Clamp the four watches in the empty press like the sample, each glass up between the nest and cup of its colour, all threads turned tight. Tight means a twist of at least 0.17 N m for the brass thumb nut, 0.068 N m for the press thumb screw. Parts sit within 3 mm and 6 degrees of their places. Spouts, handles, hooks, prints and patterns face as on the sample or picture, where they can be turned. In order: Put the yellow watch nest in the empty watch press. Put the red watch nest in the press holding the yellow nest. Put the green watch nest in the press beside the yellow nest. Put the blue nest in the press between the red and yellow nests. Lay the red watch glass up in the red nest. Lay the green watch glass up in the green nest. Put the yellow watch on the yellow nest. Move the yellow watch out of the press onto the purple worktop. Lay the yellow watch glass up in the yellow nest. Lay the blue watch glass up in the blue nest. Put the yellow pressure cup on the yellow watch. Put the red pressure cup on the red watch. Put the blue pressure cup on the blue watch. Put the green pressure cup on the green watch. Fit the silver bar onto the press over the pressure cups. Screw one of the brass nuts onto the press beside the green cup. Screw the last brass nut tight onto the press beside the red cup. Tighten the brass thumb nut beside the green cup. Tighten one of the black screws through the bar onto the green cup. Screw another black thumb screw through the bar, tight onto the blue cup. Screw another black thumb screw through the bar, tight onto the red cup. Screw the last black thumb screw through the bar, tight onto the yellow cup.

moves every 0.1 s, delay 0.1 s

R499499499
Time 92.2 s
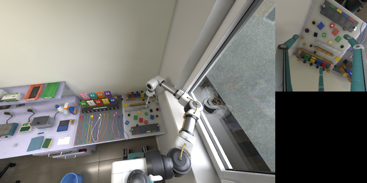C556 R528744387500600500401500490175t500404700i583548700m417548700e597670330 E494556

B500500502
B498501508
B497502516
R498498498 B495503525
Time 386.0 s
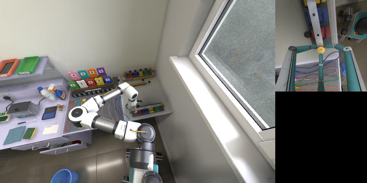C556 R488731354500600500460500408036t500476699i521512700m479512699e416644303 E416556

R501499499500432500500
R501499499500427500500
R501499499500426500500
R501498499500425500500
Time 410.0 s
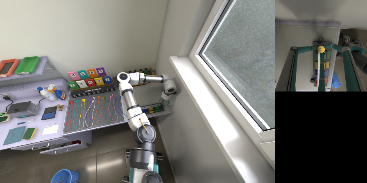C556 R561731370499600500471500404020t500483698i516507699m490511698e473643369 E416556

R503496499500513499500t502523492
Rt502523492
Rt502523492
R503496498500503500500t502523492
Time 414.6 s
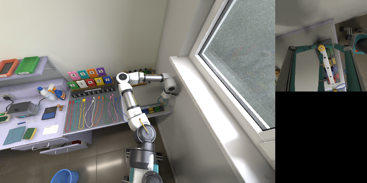C556 R560726372500600500447500415036t500476699i521512699m479513700e472643368 E416556

R483487549500466500500
R478494565500460500500
R475497574500458500500
R473498579500457500500e499496499
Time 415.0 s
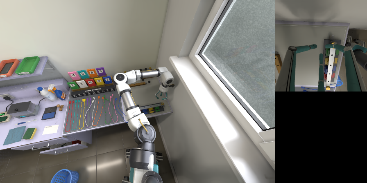C556 R554723389500600499484499401036t500476699i521512699m479513700e468642367 E416556

R472499580501456500500
R472499581501456501500
R472499580501456501500
R472499581501457501500
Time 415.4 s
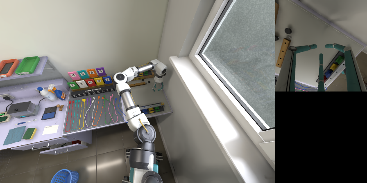C556 R545723415500600499531499405036t500476699i521512699m479513700e470641367 E416556

R472499579501457500500
R474501575502457500500
R477506567502458500500
R482517551502465501500
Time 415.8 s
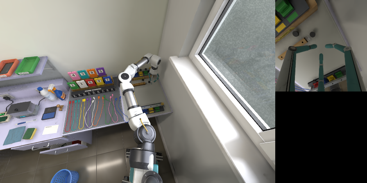C556 R537724439500600499571499429036t500476699i521512699m479513700e478644371 E416556

R488526533501473501500e529515510
R494526517
R498520507501492500500
R500511502
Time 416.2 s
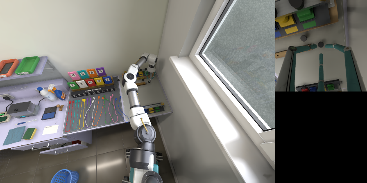C556 R533732447500600499585500447036t500476699i521512699m479513700e484647372 E416556

R501505499501499500500
hold
hold
hold
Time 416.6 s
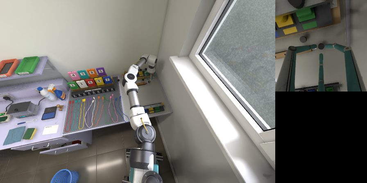C556 R534733448500600500586500448036t500476699i521512699m479513700e484648372 E416556

hold
hold
hold
R501498497
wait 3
R501506498
R500513499
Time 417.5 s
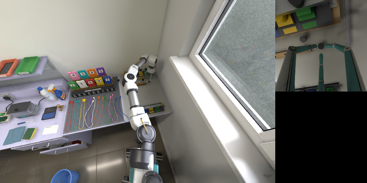C556 R534733447500600500586500448036t500476699i521512699m479513700e484648372 E416556

R501517499
R500518499
R501514498
R500511498
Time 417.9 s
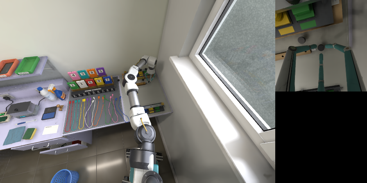C556 R534739448500600500586500448036t500476699i521512699m479513700e485650373 E416556

hold
hold
hold
Rt500502501i498499501m503498500
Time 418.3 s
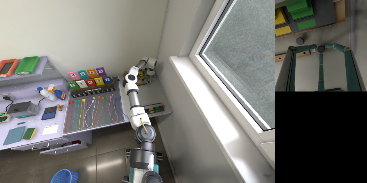C556 R534741448500600500586500448036t500476699i521512699m479513700e485651373 E416556

Rt500504501i496498501m505497500
Rt500505500i496498500
Rt500506500i495497500m505497500
Rt500506500i495497500m505497500
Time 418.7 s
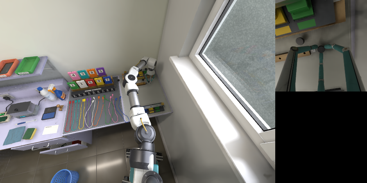C556 R534741448500600500586500448024t500482700i516509700m484509700e485651373 E416556

Rt500501500m505497500
Rt500504498i495497498m505497498
Rt500508496i490494495m510494495
Rt500509497i489494495m511494495
hold
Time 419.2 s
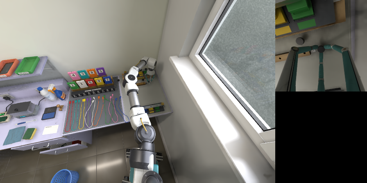C556 R534741448500600500586500448022t500483699i515508699m485509699e485651373 E416556

Rm510493496
hold
hold
R501496495500494500500
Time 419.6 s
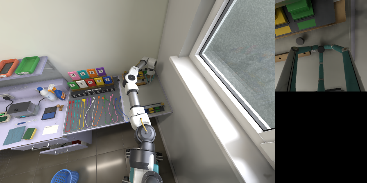C556 R534741448500600500586500448022t500483699i515508699m485509699e485651373 E416556

R502492491500486500500
R504483480500469500500e491491497
R506475468500453500500e483482494
R508468453500440500500e474476490
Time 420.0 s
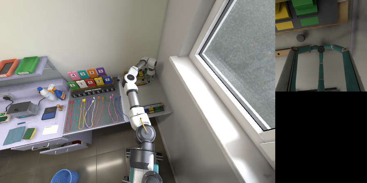C556 R534739445500600500594500465022t500483699i515508699m485509699e481648371 E416556

R510465443500433500500e471472487
R511466437499430500500e472472486
R511469434499428500500
R512477433499427500500
